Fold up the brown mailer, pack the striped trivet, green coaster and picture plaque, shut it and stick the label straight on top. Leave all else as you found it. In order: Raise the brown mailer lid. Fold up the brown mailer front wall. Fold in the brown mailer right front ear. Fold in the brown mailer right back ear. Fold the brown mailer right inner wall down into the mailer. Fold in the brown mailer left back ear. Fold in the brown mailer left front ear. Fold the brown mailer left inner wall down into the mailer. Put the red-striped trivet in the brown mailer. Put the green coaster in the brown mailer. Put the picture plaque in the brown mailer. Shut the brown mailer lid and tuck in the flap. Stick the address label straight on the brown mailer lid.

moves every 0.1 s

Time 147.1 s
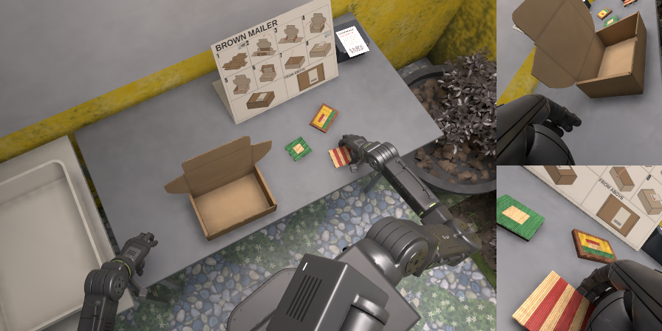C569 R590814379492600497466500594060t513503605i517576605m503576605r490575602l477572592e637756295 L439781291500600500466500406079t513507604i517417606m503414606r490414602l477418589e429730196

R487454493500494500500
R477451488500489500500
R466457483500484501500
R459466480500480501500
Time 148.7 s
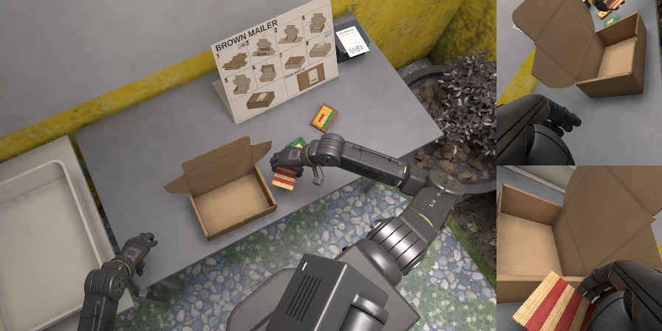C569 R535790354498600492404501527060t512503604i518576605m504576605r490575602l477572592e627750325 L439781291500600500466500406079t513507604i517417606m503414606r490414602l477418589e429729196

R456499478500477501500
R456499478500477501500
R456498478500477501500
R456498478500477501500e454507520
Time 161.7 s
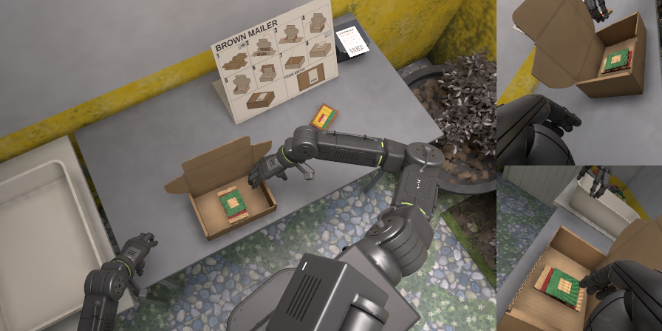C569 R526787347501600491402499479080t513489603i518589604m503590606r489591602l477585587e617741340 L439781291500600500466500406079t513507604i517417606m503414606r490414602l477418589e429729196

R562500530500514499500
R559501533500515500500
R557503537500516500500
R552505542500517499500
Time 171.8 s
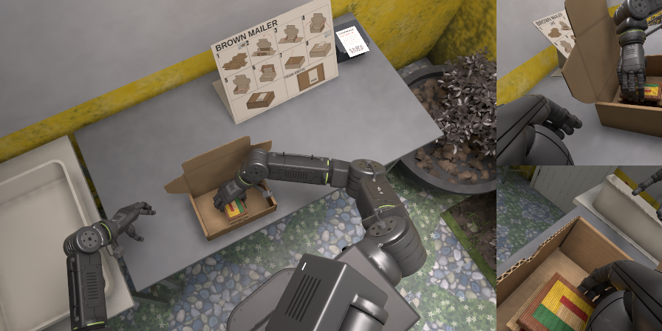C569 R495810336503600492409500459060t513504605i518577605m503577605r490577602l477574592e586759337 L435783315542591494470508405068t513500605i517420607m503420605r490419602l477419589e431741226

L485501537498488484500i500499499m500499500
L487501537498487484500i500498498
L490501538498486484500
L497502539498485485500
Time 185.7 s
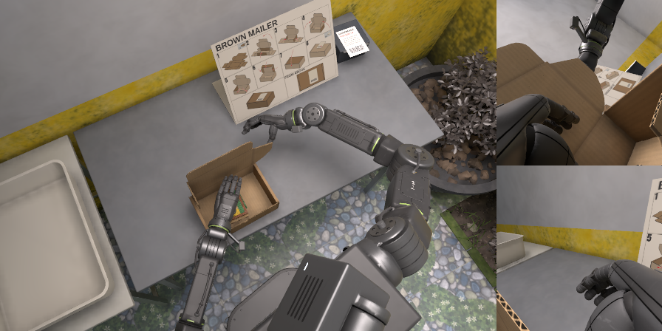C569 R514785379444564448427491567067t512499604i518579605m503580606r489580602l477577591e612745341 L497800341511573567473567431081t512509604i517413605m503410605r489410602l476412586e467774224

R517506462t500507501i500495500m500496500r500495500l500495501e531489489
R511506459499500500500t500505500i500495500m500495500r500495500l499499499
R501504461498500501500t501502500i500495500r500495500l499501499
R492500465497500503500t501502500i500495500m500495500r500495500l499502499 Lt503508496
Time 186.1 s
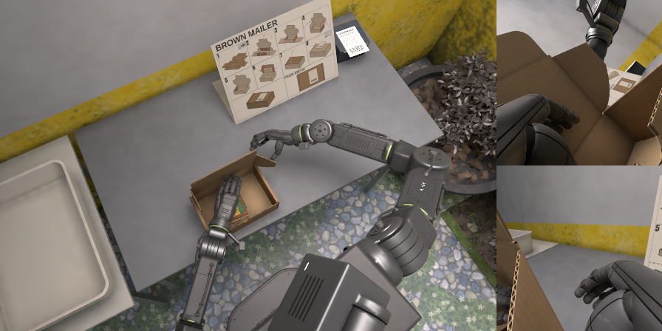C569 R518787366444564448427491568048t511513604i518572605m503574606r489573602l478569593e621742337 L497800341511573567473567431081t512508603i517413605m503410605r489410602l477412586e467775224

R487496471496500505500t501502500i500495500m500495500r500495500l499502498 Lt504507497
R485493478496501506500t502503500i500495500m500495500r500495500
R485491484496501506500t502503500i500495500m500495500r500495500l499504499 Lt503507497
R486490488496501506500t502503500i500499500m500494500r500495500l499506499 Lt503506497
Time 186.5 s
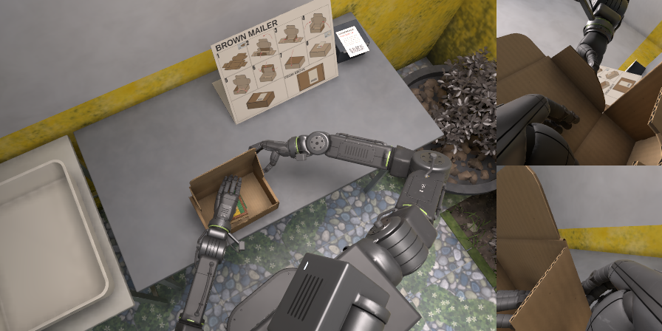C569 R514785358440559446428490569042t510514604i518568605m503569606r489567602l477570592e621743336 L497800341511573567473567431081t512508603i517413605m503410605r489410602l476412586e467775225

R488490491496500506500t502504500m500494500r500495500
R489490493496500506500t503506499i500496499m500498499r500497500l501500500
R490489495496501506500t503507499i500495499l500499500
R492489497495501506500t503507499i500495500m500498499r500498500
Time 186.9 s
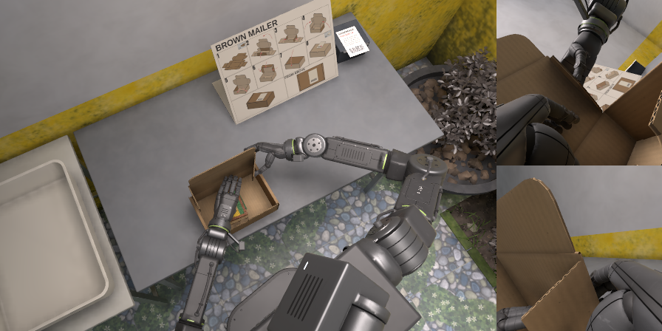C569 R509781355435551443429488570036t511517604i518566605m503565605r489562602l477574592e620746335 L497800341511573567473567431081t513509602i517413605m503410605r489410602l476412586e467775224

R494489498496501506500
R495490499496500506500t502505500i500496500m500498500r500498500l500499500
R495492499497500505500t501505500i500495500m500498500
R495494499t501506499i500494499m500497500r500498500
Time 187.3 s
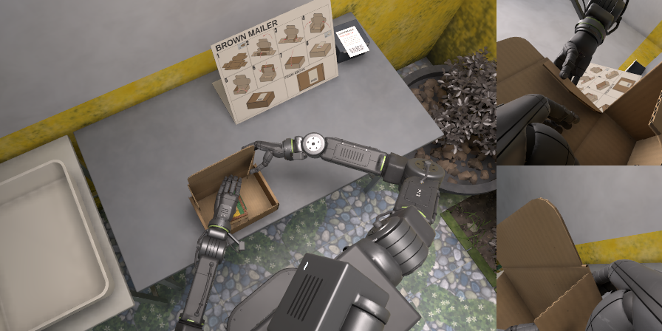C569 R507777355432543441431486571031t511520604i517564605m503563605r489560602l477573592e619749333 L497800341511573567473567431081t513509602i517413605m503410605r489410602l476412586e467775224

R495496500t501508498i500494499r500498500l500499500
R495498500t502509498i500494499m500497500r500498500
R496498500t502509498i500494499m500497499r500498500
R497498500t501509498i500493499m500497499r500498500l500499500
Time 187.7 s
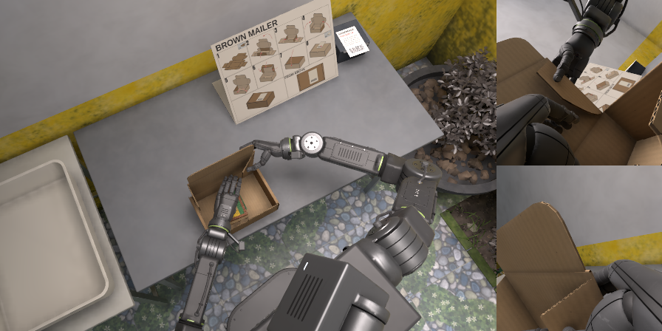C569 R506777356431542441431486571022t511525603i517560605m503559605r490558602l477572592e617750333 L497800341511573567473567431081t513509602i517413605m503410605r489410602l476412586e467775224

R498499500t501509498i500493499m500497500r500498500
Rt501509498i500493499m500497500l500499500
Rt501509498i500492499m500497500r500498500l500499500
Rt500510497i500492498m500496499r500498500l500499500
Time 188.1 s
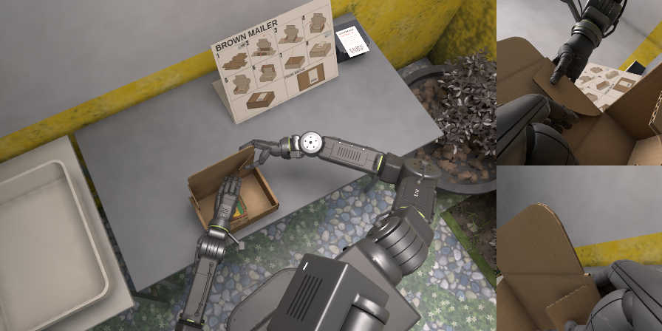C569 R505776356431542441431486571012t512531602i517556604m503556604r490555602l477570592e617750333 L497800341511573567473567431081t513509602i517413605m503410605r489410602l476412586e467775224

Rt500510497i500491498r500497500l500499500
R500499499t500510496i500491497m500496499r500497500l500499500
Rt500508498i500491498r500497500l500499500
Rt501510496i500489497m500496499l500499500
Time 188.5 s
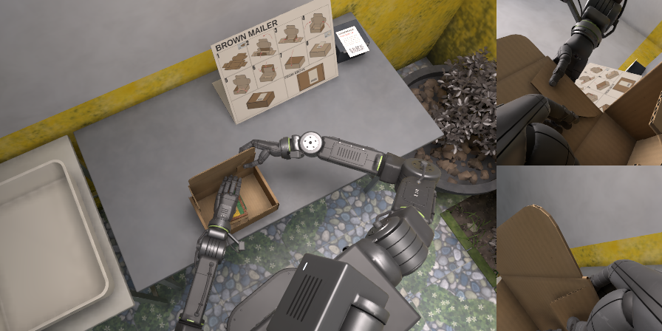C569 R505776356431542441431486571005t511535602i517553604m503552604r490552602l477569592e617750333 L497800341511573567473567431081t513509602i517413605m503410605r489410602l476412586e467775224

Rt501511495l500499500 L502497495500500500500t500496502i500505501m500506500r500506500l500504502
Rt501514494i500487496m500495499r500498500l500498500 L505485489499500499500t500489503i500511501m500511500r500512500l501508504
Rt501515493i500487495 L510471482495501498500m500512500r500512500l501508504
Rt501517492i499486495m501495498 L515459476490503496500t500490501i500502500m500502500r500505500l500504502
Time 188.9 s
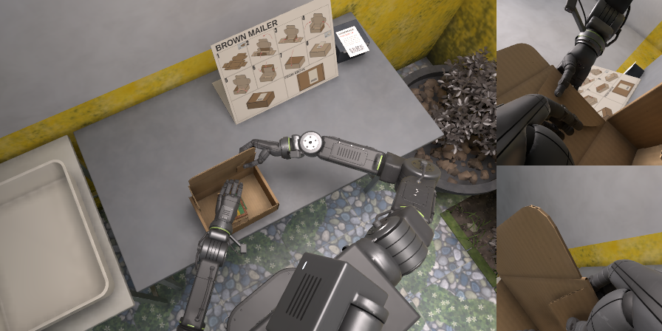C569 R505776356431542441431486571004t512534602i518552604m503551604r490550602l477567592e617750333 L499794337512576564474565428063t513499605i517424606m503422605r490422602l477420590e467775222

Rt501519492m501494498r500499500l500498500 L516452473485504495500t501474499i500511500m500506500r500503500l500503501
Rt502519491i499485495 L516447474481504493500t500500499i500500499m500502500r500501500
Rt502521490i500484494m500493498r500498500l500498500 L511442479480503492500t500507499
Rt502521489i500483493m500492497l500498500 L505437487481501491500t499511499i500497499m500502500r500503500l499500500
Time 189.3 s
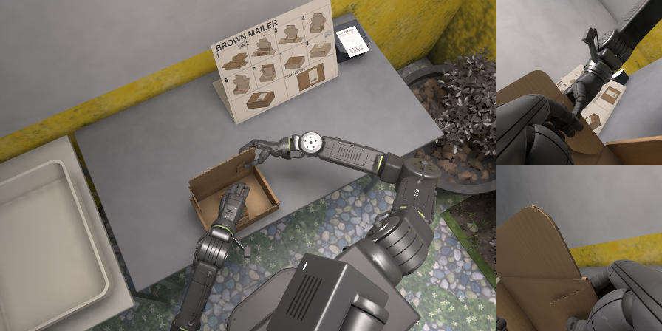C569 R505776356431542441431486571004t511535602i517552605m504551604r489549602l477565592e617750333 L504778329520586548475551418055t513492605i517425606m503424605r490423602l478424591e463773222

Rt502522489r500495498 L499434496484499490500t500506500i500498500m500499500r500501500l499498499
Rl500498500 L493433504486498489500m500499500l499497499
L488433511488496489500m500499500r500499500e472467552
L485436518490495489500r500499500e462453550
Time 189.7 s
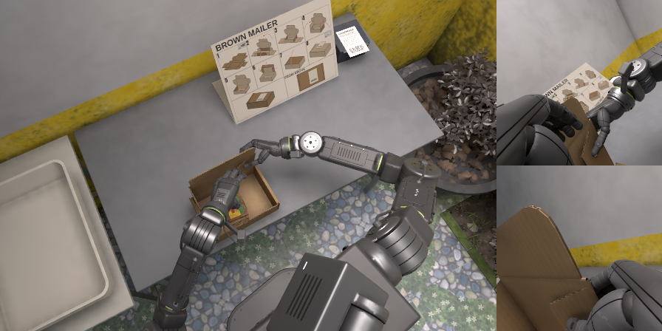C569 R505776356431542441431486571003t511534603i517551605m503550604r489548602l477563592e617750333 L502752330532590531485537408062t513498605i517423606m503424605r490424602l477423591e457766239

L482442525492493490500e459444545
Rt501522489m500492496l500498500 L480449532493492489500e465443539
L478461540494492489500e481455535
Rt502526486i500482492m501491496l500498500 L478475547496492489500e497470532
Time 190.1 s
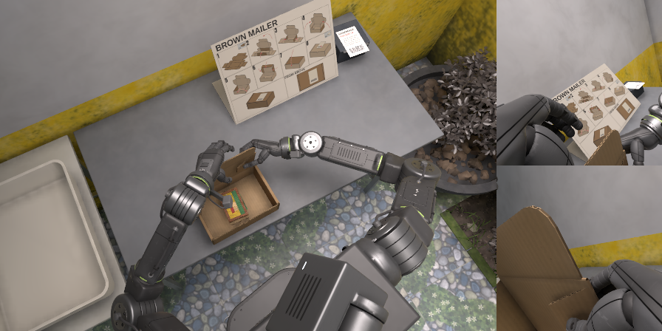C569 R505776356431542441431486571003t511534603i516551605m503550604r489548602l477562592e617750333 L495735343541588525498529404062t513498605i517423606m503424605r490423602l477423591e444747254

Rt503529483i500480491m501490495r501495498l500498500 L479488551497491491500
Rt504531481i500478490m501489495l501497500 L481499552498491492500
Rt504532480i500478489m500488494 L486510540499493494500e510494517
Rt502529483i498481491m500489495l500498500 L493522521501496496500e506504503
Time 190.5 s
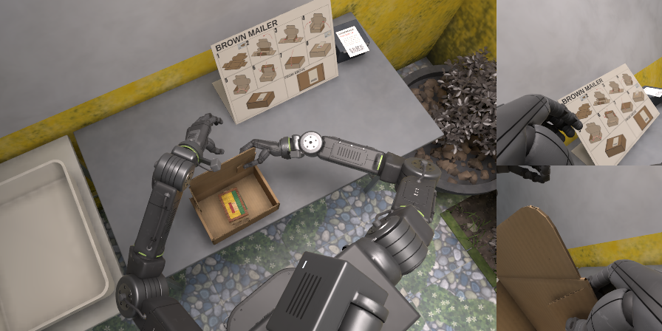C569 R505776356431542441431486571003t512534603i519550605m503549604r489547602l477559592e617750333 L490735359547585526508525403062t513498605i517423606m503424605r490423602l477423591e448741264

Rt503533479i498479490m501489494l500498500 L499529504
Ri496480491l500498500 L502533495
Ri495481491l500497500 L503527493501499500500
Rt501528485i498484493m499491496r501496499
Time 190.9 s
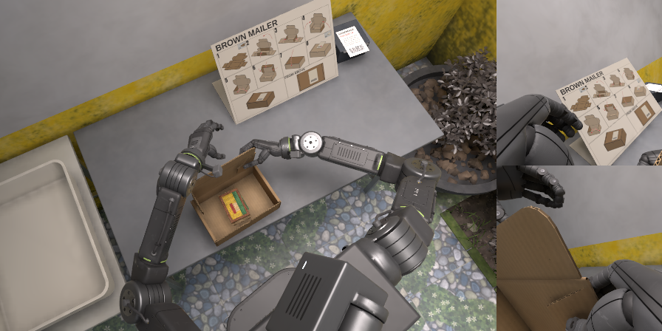C569 R505776356431542441431486571003t511534603i518550605m505549604r489547602l477557592e617750333 L490745360547584528510526404062t513498605i517423606m503424605r490423602l477423591e449746260

Rt500523489i499486494m499492496r501497499
Rt501524487i500484493r501496498l501498500 L500501499
Rt502528484i499482492m501490495r500495498
Rt503532480i499480490m501489494l500498500 L500500499
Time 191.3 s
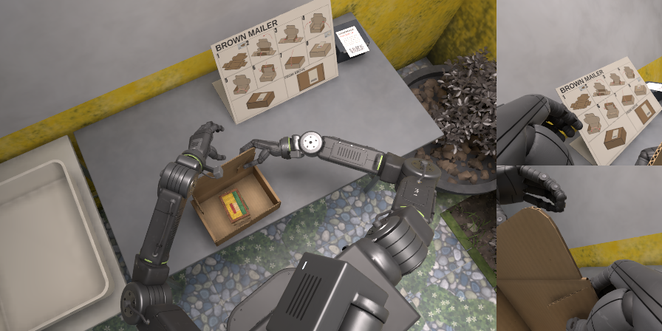C569 R505776356431542441431486571003t511534603i514550604m503549604r489547602l477554592e617750333 L490747359547584528511526404062t513498605i517423606m503424605r490423602l477423591e449747260

R501500498501500501500t504533479i500479490l500498500 L503500492500498500500
R502501496503500502500t504534479i502478489m501487494r501495498l500498500 L508502480500495500500
R504501492506500504500i500479490l500498500 L515504468500494500500
R506502488509500506500 L521508461
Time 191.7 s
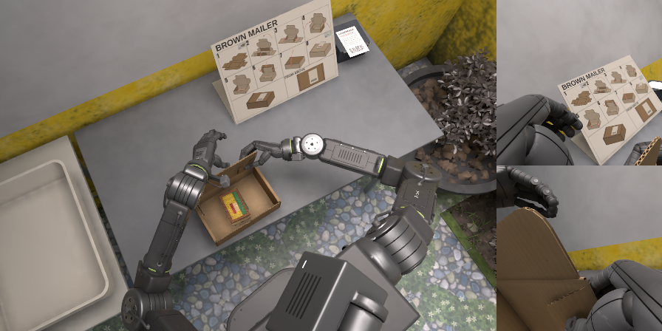C569 R506777355430542442431482570003t512534603i517549604m506549604r490547602l477552592e618751331 L492747354546584530515526405062t513498605i517423606m503424605r490423602l477423591e449750256

R508503486511500507500t502535478m498487493l500498499 L524513458
R508504486512500508500 L525518459t500502499
R508506486513500508500 L524523461499500500500
R507507487513500508500 L523529465498499501500t500506499
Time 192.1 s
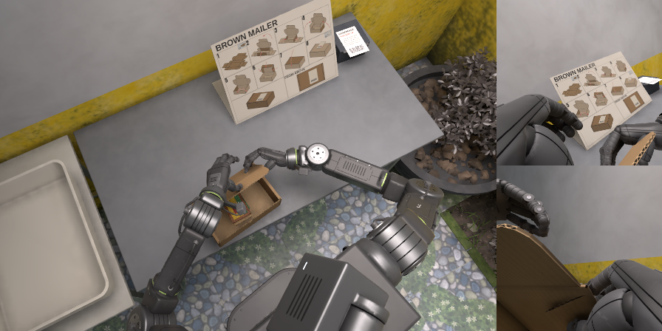C569 R509779350426544450434463566003t508532604i516547604m500548604r489548602l477550591e620758322 L502754338545584531517526405056t513492605i517423606m503424605r490423602l477423591e450758246

R507508488513500508500t506536477i500483492m504488493r501494497e499519471 L520534468498499503500t500508499
R507508489512500508500 L518537472498499503500t499510499
R507506491510501507500i499487494 L513536478498499503500t497510499
Rt508538476i498491495 L508530487497499504500t496510500
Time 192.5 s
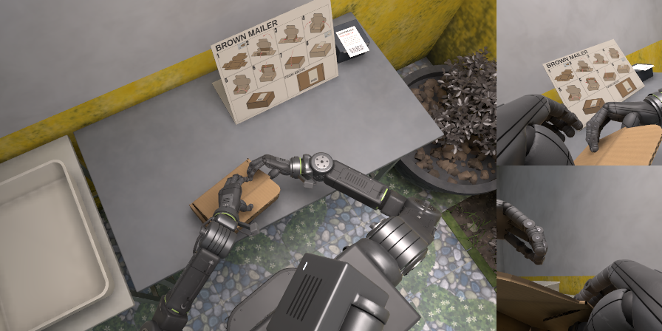C569 R511782346421544456438449560002t506530604i516543603m504548603r490551603l477552591e619765311 L507766329542586530518525405059t516495604i517423606m503424605r490423602l477423591e454765237

Rt510539476m500489494 L503524495497498504500t495510499
R500498500500500500500i501491496r501491496 L500521500498498504500t495510499
Rt513539476i500495498l499497500 L498521503498498504500t494509499
Rt513540475l498497500 L497520504498499504500t494507499e501501501
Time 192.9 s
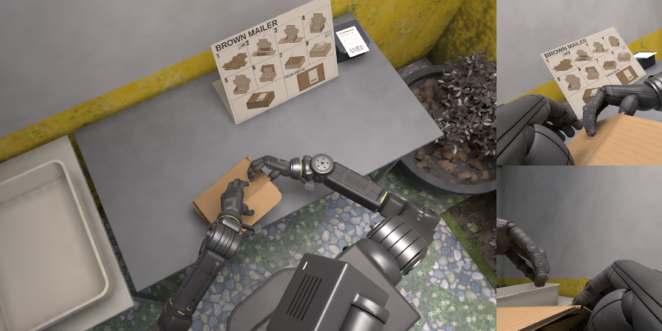C569 R511782346421544457439447559002t505530604i517542602m504548603r490552603l478554592e619766310 L507773329537588528519522404065t516501605i517423606m503424605r490423602l477423591e457767235

Rt514540475i500496498r500491496 L495519507498499504500t493505499e500500503
Rl497495499 L492518510498498504500t492503499e500499505
Rt514540475 L492514510t491500499
Rt514540475r501492497 Lt492498499
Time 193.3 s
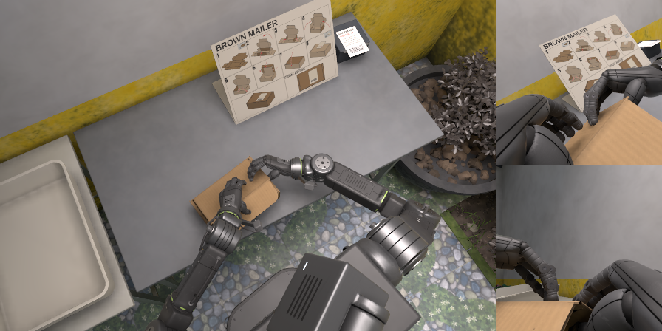C569 R511782346421544457439447559002t506530604i518543603m504548603r489551602l477552591e619766310 L505779333534590526520520404069t513505604i517423606m503424605r490423602l477423591e457767237

Lt493495500
Lt494495500
Rt514539474i499493497 L499502500501500501500t495495500
Rm500488494 Lt497495500
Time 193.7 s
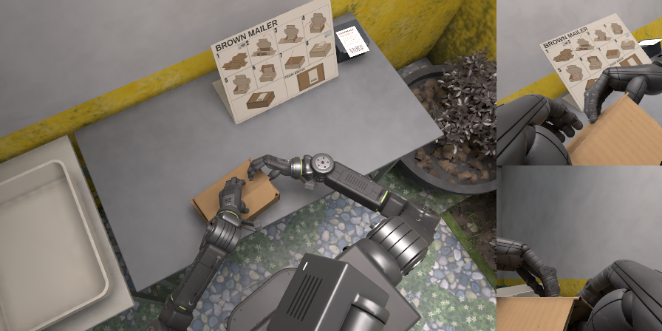C569 R511782346421543457439447559002t507531604i517544603m504548603r490551602l476551591e619766310 L505779333533591526520520404065t509501604i517423606m503424605r490423602l477423591e457767237

Lt498495500
Lt499496500
Lt500496501
hold
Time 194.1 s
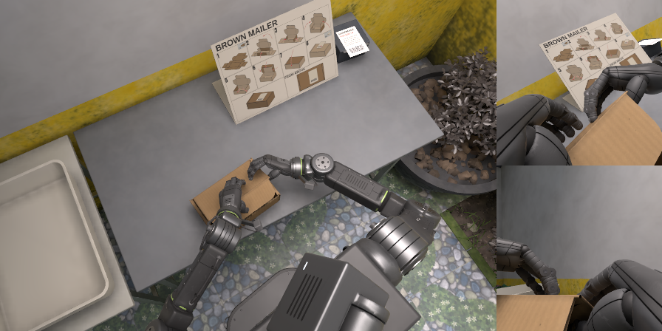C569 R511782347421543457439447559002t508532604i517545603m505548603r490551602l476551591e619766310 L505779333533591526520521404063t510499604i517423606m503424605r490423602l477423591e457767237

R501500499t510529485i500494497m499491495r500495498l499498500 Lt500496501
R503499501t503509497i500498499m500497499r500499500l499500500 Lt501496501
R507499503t500499500i500501500m500501500r500501500l500501500 Lt501496500
R512499507t500499500m501502500r500502500l500502500 Lt500496500
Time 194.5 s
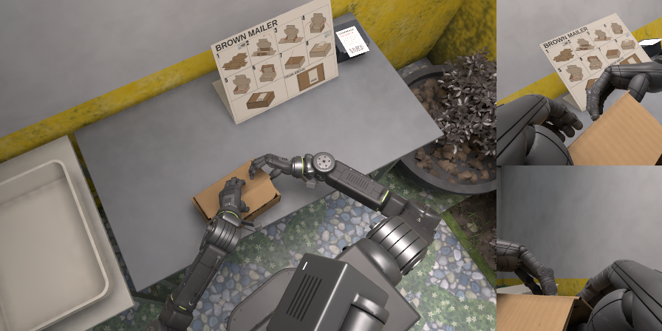C569 R513782348421543457439448559006t507529604i517546603m505549603r489551602l476551591e619765310 L505779333533591527520521404061t513497605i517423606m503424605r490423602l477423591e457767237

R517499511500500499500t501499499i500502500m500503500r500503500l500503500
R522500518500499497500t501499499i500502500m500503500r500503500l500503500 L499500500
R524500524501499494500t502494500i500507501m500506501r500506500l500506500 Lt498500500
R523501531501498488500t504487500i500516501m500512501r500511500l500511501e513474529
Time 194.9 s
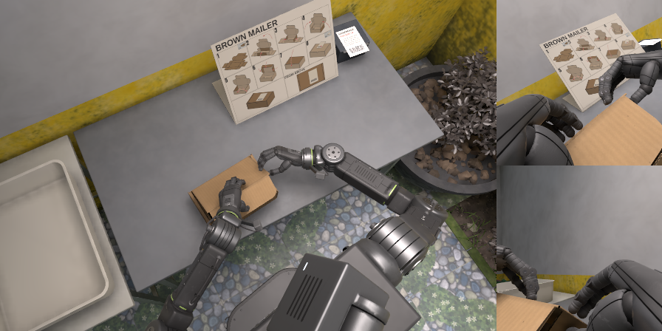C569 R521782355424547456436450559016t509524604i517552604m505555604r489557602l476557591e622762312 L505779333533591527520521404059t513495605i517423606m503424605r490423602l477423591e457767237

R518503535501497483500t504483500i500520501m499517501r500512500l499515501 Lt498501500
R509506537502497480500t503483500i500520501m499519501r500514501l500516500 Lt498501500
R499509536502497479500t501484501i500518501m499519501r500516500l501513498 Lt498501500
R488512535502497478500i501510500m499511500 Lt498501500
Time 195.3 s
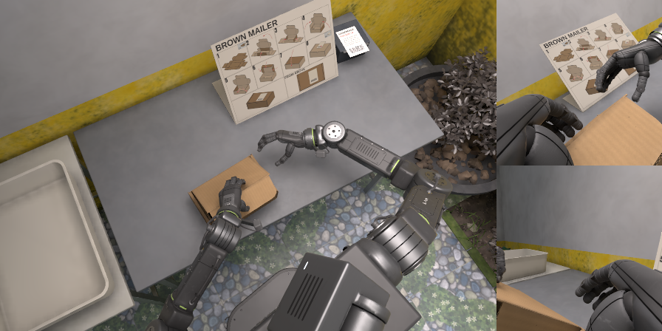C569 R524785368439564454423467555062t512503605i517577606m504578606r489576603l477576591e623752326 L505779333533591527520521404061t513497605i517423606m503424605r490423602l477423591e457767237

R480515535502498478500t501495500m500504500r500506499
R475517535503498478500m500499500 Lt498501500
R471519535503498478500
R468519535503497478500
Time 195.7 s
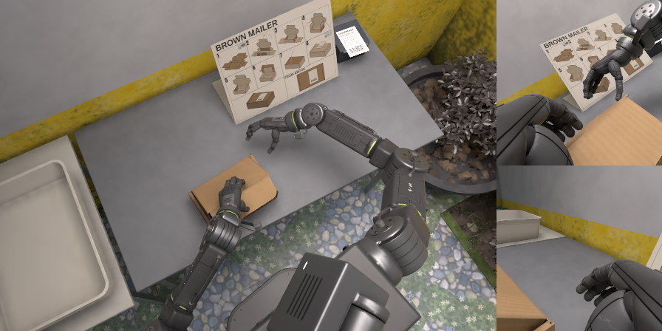C569 R516793381460578453415488552065t513500604i518579605m504579606r489579602l477578590e609749340 L505779333533591527520521404063t513499605i517423606m503424605r490423602l477423591e457767237

R469518531503497480500
R479511520503498486500 Lt499499499
hold
hold
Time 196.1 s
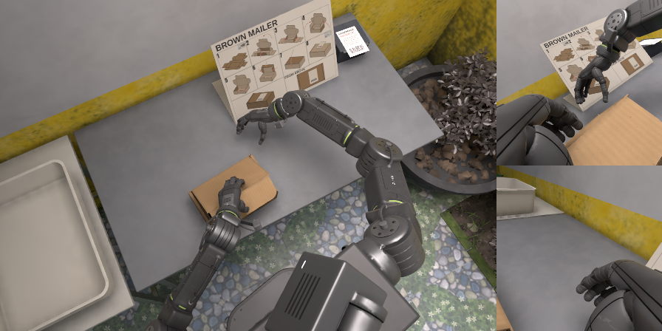C569 R509797388474584453413500549065t513500604i518579605m504579606r489579602l477578590e593747346 L505779333533591527520521404063t513499604i517423606m503424605r490423602l477423591e457767237

hold
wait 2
Lt499499501
R499499498 Lt499498501
R499499498
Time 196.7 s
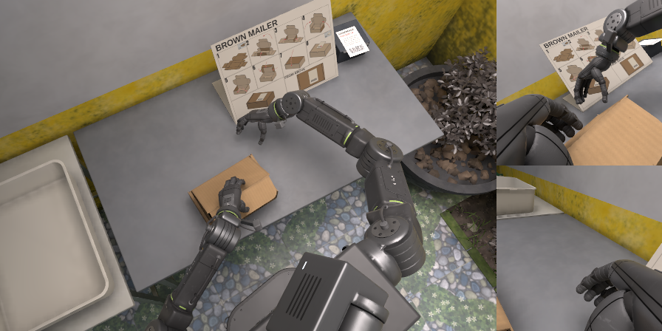C569 R509797388474585454413500549065t513500604i518579605m504579606r489579602l477578590e593747346 L505779333533591527520521404063t513499604i517423606m503424605r490423602l477423591e457767237

R499499498
hold
hold
R497500498
R482505494500502500500
